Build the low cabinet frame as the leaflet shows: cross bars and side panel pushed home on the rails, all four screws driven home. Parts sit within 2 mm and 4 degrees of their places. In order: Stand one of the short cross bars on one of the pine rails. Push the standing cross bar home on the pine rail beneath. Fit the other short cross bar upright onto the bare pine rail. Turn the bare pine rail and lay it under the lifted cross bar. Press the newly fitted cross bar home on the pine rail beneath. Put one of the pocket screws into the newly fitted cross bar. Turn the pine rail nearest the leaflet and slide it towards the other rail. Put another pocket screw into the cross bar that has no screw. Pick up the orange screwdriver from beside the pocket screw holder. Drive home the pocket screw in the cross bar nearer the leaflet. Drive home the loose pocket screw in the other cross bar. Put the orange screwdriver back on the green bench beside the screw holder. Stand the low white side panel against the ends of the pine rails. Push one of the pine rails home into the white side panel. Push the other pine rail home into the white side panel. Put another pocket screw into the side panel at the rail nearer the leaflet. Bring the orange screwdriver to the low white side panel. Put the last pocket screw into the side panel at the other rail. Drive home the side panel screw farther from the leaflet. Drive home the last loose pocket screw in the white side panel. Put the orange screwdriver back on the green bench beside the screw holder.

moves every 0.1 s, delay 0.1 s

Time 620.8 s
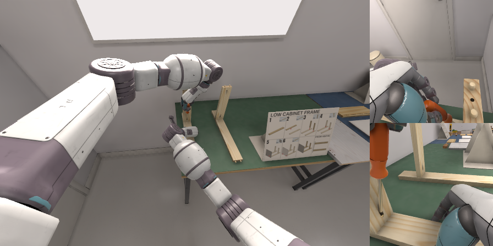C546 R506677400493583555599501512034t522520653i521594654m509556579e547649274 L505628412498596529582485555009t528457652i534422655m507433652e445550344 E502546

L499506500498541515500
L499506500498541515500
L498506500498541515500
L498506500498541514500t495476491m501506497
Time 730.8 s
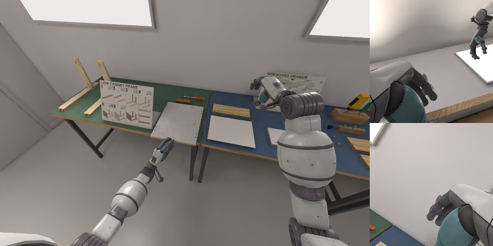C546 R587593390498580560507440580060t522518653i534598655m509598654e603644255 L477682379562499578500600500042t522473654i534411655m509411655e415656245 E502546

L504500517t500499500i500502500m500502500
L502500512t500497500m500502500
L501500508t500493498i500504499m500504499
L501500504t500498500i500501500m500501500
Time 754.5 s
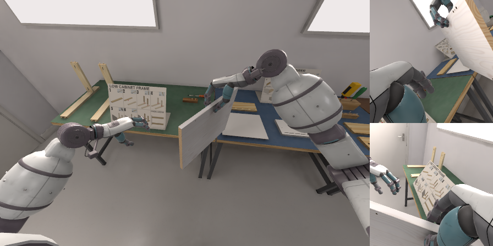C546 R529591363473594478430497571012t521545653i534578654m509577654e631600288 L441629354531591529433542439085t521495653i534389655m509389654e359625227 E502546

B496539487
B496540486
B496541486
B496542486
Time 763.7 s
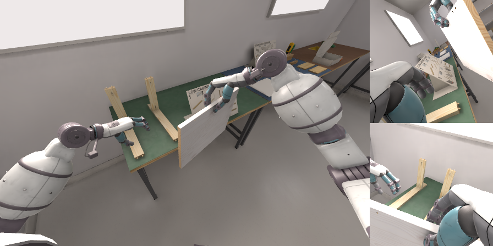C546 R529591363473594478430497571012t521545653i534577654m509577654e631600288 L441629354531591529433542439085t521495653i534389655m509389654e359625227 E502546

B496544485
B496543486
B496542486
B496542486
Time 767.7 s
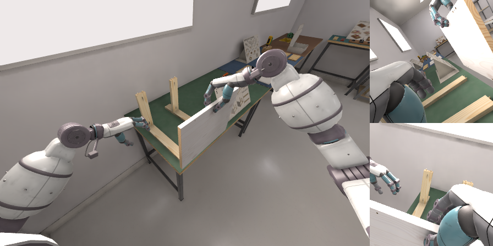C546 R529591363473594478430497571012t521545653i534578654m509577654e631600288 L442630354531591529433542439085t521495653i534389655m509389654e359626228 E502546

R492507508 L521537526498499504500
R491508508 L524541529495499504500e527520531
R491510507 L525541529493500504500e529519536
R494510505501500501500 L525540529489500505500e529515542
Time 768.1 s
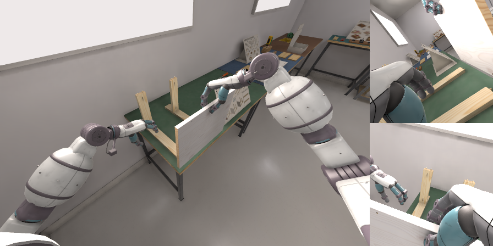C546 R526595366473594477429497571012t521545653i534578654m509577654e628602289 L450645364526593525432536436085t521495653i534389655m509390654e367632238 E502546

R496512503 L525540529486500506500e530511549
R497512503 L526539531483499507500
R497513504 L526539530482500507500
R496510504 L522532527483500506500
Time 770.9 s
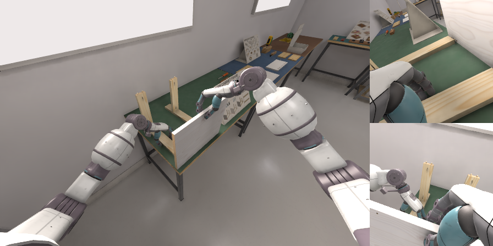C546 R522607369473594478429496571012t521545653i534578654m509577654e625608288 L466678382512598487428500430071t521487653i534395655m509396654e391638272 E502546

hold
R500498500
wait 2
R500499499 Lt500496500i500503500m500504500
R500500499 L500498500t500494500i500505500m500505500
Li500505500m500505500
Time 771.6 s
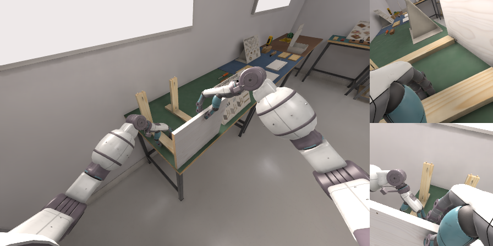C546 R522607369473594478429496571012t521545653i534578654m509577654e625608288 L466679382512598487428500430069t521487653i534397655m509397655e391638272 E502546

R500500500 Lt500495500i500505500m500505500
Lt500496500i500505500m500500499
Li500505500m500499500
Lt500497500i500501500
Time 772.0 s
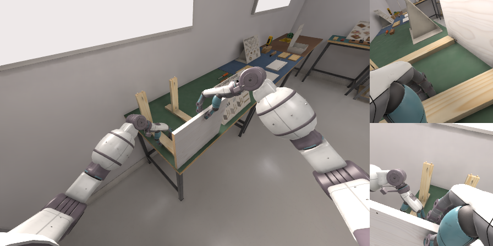C546 R522607370473594478429496571012t521545653i534578654m509577654e625608288 L466678382512598487428500430059t521481653i534402655m509401654e391638272 E502546

Lt500495500i500503500m500504500
Lt501484498i499508499m500510498
Lt502473495i499514498m499515497
Lt502471494i499516498m499514497
Lt503470493i499517497m499515496
hold
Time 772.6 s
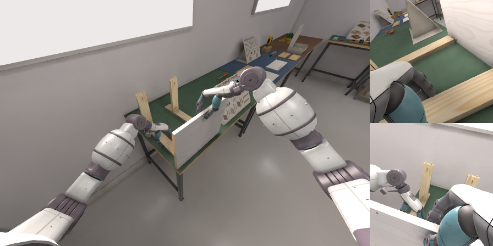C546 R522607370473594478429496571012t521545653i534578654m509577654e625608288 L466678382512598487428500430054t521478653i534404655m509404654e391638272 E502546

hold
hold
hold
L500499501
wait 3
L501499500
L502499501
hold
hold
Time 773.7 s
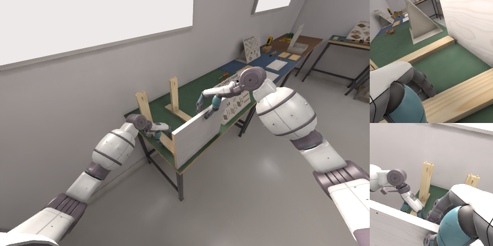C546 R522607370473594478429496571012t521545653i534578654m509577654e625608288 L467678383512598487429500430054t522478653i534404655m509404654e391638272 E502546

L501499499
hold
L502499499
L502499498
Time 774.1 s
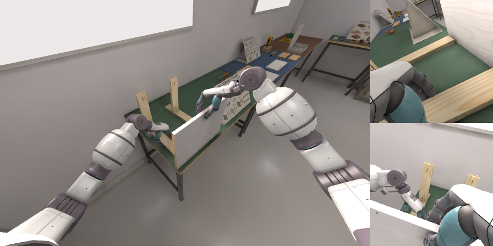C546 R522607370473594478429496571012t521545653i534578654m509577654e625608288 L467678383512598487429500430054t522478653i534404655m509404654e392638272 E502546

L502499498
L502499498
L502499498
L503499497
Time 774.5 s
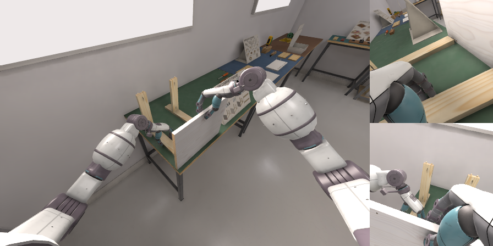C546 R522607370473594478429496571012t521545653i534578654m509577654e625608288 L468678382512598487429500430054t521478653i534404655m509404654e392638272 E502546

hold
hold
hold
R500499500 L501499499
R500498499 L502499498
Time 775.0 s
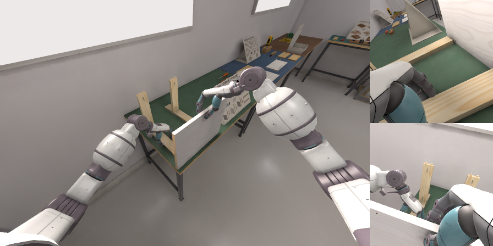C546 R522607370473594478429496571012t521545653i534578654m509577654e625608288 L468678381512598487429500430054t521478653i534404655m509404654e392638272 E502546

R501497498 L503499497
R503498497 L504499496
R505498495500500500500 L506499494
R506498494 L507499493
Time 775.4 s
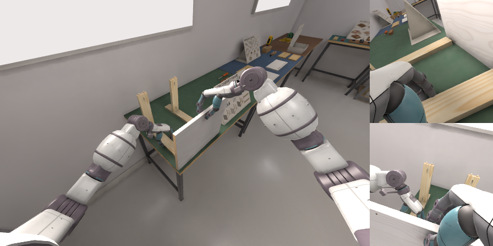C546 R523607369473594478429496571012t521545653i534577654m509577654e625608287 L469678380512598487428500430054t521478653i534404655m509404654e392638271 E502546

R506498493 L507499492
R506498493 L507499493
R505498494 L506499494
R504499496 L504499496
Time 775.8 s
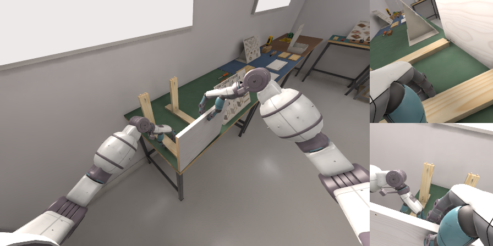C546 R525607366473594478429496570012t521545653i534577654m509577654e628607285 L472678378512598487429500430054t521478653i534404655m509404654e392639270 E502546

R502500498 L502499497
hold
hold
hold
R499501499t503514495i499494498m500493497
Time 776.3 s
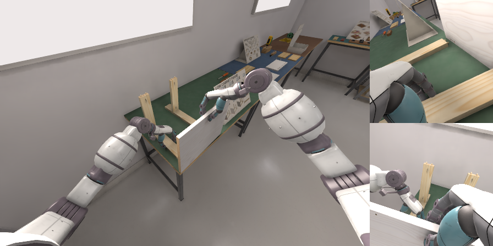C546 R526607366473594478429496570012t521545653i534577654m509577654e628607284 L473678377512598487429500430054t521478653i534404655m509404654e392640269 E502546

R500500499t500499500i500499500m500499500
Ri500501500m500501500
hold
Rt500501500i500501500m500501500
Rt500500499i500501500m500501500
Rt500496500i500506500m500505500
R500497500t501487500i500510501m500510500
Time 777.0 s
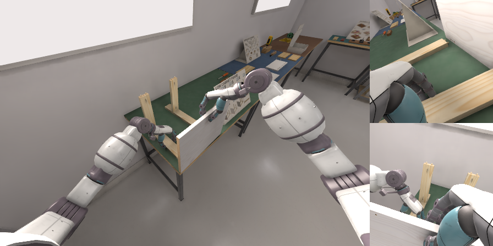C546 R526607366473594478429496571017t521542653i534580654m509580655e629607284 L473678377512598487429500430054t521478653i534404655m509404654e392640269 E502546

R503487502t501483500i500513501m500511500
R509476504i500511500m500509500
R522467502500503499500t500493500i500506500m500504500
R535466497501507499500i500501500m500501500
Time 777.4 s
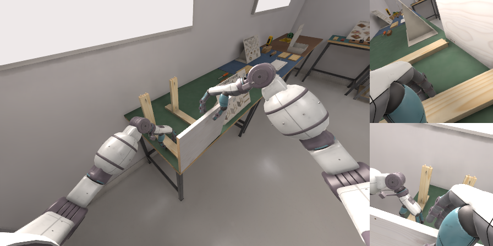C546 R528601367473594478429496571046t522526653i534593655m509591654e629605285 L473678377512598487429500430054t521478653i534404655m509404654e392640269 E502546

R547475489502510498500i500498500m500499500
R553488483502512498500i500497500 Lt502470493i498517497m500514497
R555503480503513498500
R552514481505512498500t500502500m500498500
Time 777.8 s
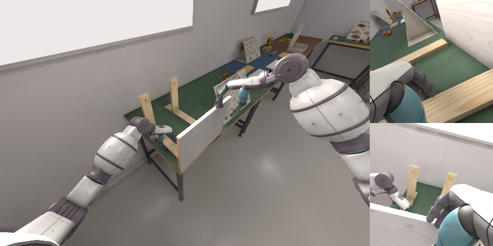C546 R547593362472595484440496580046t521525653i534592655m509591654e641598276 L473678377512598487429500430054t521478653i533404655m509404654e392640269 E502546

R543525484507510499500t500505500i500496500m500495500e537483436
R533531487508509501500i500495500m500495500e531483439
R525538489509508502500t500504500i500495500m500495500e528478440
R519548489511508503500t500504500i500495500m500495500e528466441
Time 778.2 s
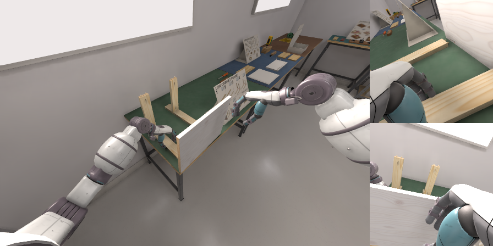C546 R563603357471596498453487587037t521529653i534588655m509586654e655592251 L473678377513598487429500430054t521478653i533404655m509404654e392640269 E502546

R512552489514507504500t500504500i500495500m500495500e524461448
R504553488514506506500t500504500i500495500m500495500e514478458
R497550488514505507500t500504500i500495500m500495500
R490552488515505508500t500504500i500495500m500495500e495520468
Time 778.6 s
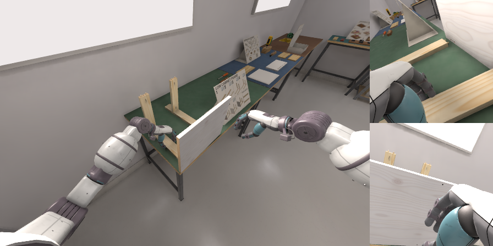C546 R567623354466592517462469587027t522533653i534582655m509580654e664580231 L473678377513598487429500430054t521478653i533404655m509404654e392640269 E502546

R484553486517505509500t500504500i500495500m500495500e485539466
R479551484517504509500t500504500i500495500m500495500e474557461
R476546484516504508500t500504500i500495500m500495500e462572456
R474541485516504507500t500505500i500495500m500495500e451576453
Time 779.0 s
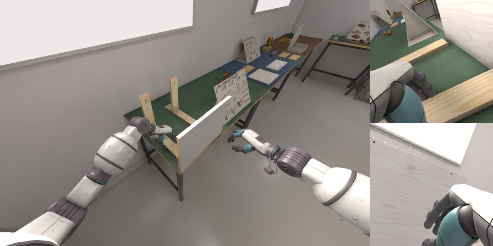C546 R560643349456581539472447580017t522538653i534576655m509574655e659594218 L473678377512598487429500430054t521478653i533404655m509404654e392640269 E502546

R470541484516503507500t500505500i500495500m500495500e443573453
R466539483517502507500t500505500i500494500m500495500
R461539483517501507500t500505500i500494500m500495500
R457539482518500506500t500505500i500494500m500495500
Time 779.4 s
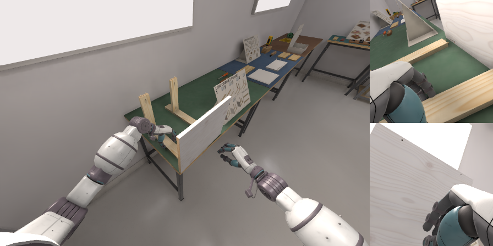C546 R547658343451565558481427566005t522544653i534569655m509568655e638622200 L473678377512598487429500430054t521478653i533404655m509404654e392640269 E502546

R455537484518498504500t500505500
R454536485518496502500t499505500
R453535487518494501500t499501499i499498499
R455534489516493500500t500508497i499495498m499496498
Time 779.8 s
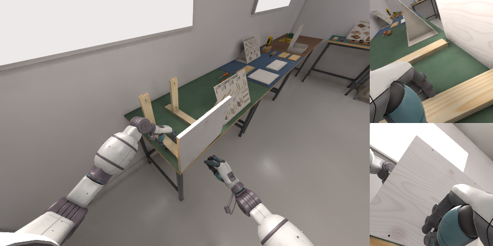C546 R529671338446546570483412544000t522549653i534565655m509564655e617638193 L473678377512598487429500430054t521478653i533404655m509404654e392640269 E502546

R462528492513493499500t502518493i498491496m499491495
R472520495509494498500t503528488i497487494m498487492
R486511498505496499500t502519492i497491496m499491495
Rt502511496i498495498m500495497
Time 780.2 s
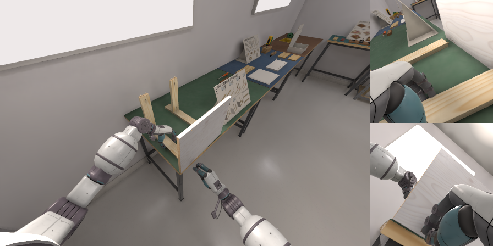C546 R514681334441534573479406527000t521553652i534562654m508562653e607646199 L473678377512598487429500430054t521478653i533404655m509404654e392640269 E502546

R501501501t501502499i499499500m501499500
Rt500498500i501501501m500502501
hold
hold
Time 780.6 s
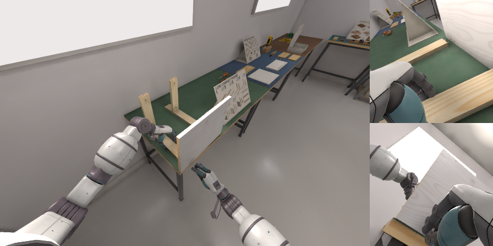C546 R514682335440534573479406526000t521551652i534564655m509563654e606646201 L473678377512598487429500430054t521478653i533404655m509404654e392640269 E502546

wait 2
Rt500501500i499499499
Rm500499500
hold
Rt500502500 Lt504469493
R500500501
R497499503
R492497505500499500500t500501500
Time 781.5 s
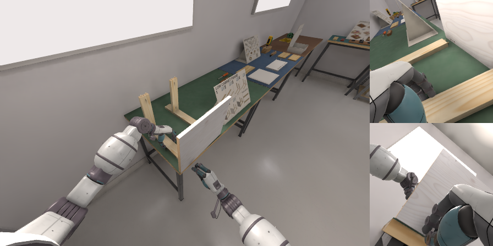C546 R514681335440534572479406526000t521551652i534564654m508563654e607646201 L473678377512598487429500430054t521478653i533404655m509404654e392640269 E502546

R490497506
R492498507
R494500506
R495499505 L501499499
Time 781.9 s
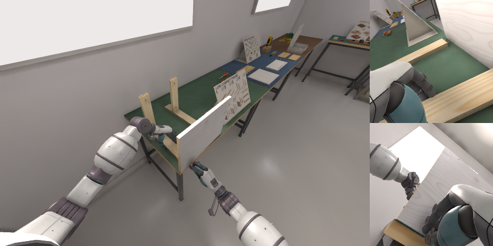C546 R510681337439534572478406526000t521551653i534564654m508563654e605647203 L473678377512598487428500430054t521478653i533404655m509404654e392640269 E502546

R496500504
R496500504 L502499498
R497500503 L503499498
R496500504 L503499497
